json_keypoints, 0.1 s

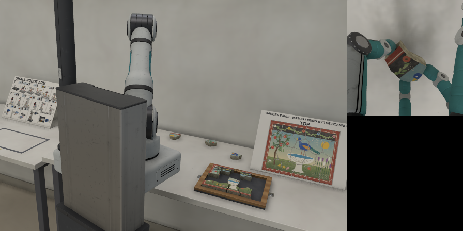R 401 285 58, 0 0 -100, 65 -76 0, 53, tips 0 -34 146, 102 -33 139, 21 28 147, -21 28 146, -98 -32 141. Base. Camera -648 -639 746, 77 55 -33, 59 -80 5
{"arm": {"points": [400.7, 285.3, 178.3, 377.3, 312.8, 58.2, 424.7, 257.4, 58.4], "thumb": [0.0, -33.8, 146.4], "index": [101.8, -33.0, 138.6], "middle": [20.6, 27.8, 146.8], "ring": [-20.9, 28.2, 146.4], "little": [-98.2, -32.2, 141.1]}, "base": [0.0, 0.0, 0.000]}

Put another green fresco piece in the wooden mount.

{"arm": {"points": [418.2, 244.8, 194.4, 402.4, 268.6, 74.3, 434.4, 220.3, 74.5], "thumb": [0.0, -25.6, 143.8], "index": [100.5, -32.5, 139.8], "middle": [14.9, 21.2, 144.3], "ring": [-16.1, 22.9, 144.0], "little": [-100.4, -32.8, 139.4]}, "base": [0.0, 0.0, 0.001]}
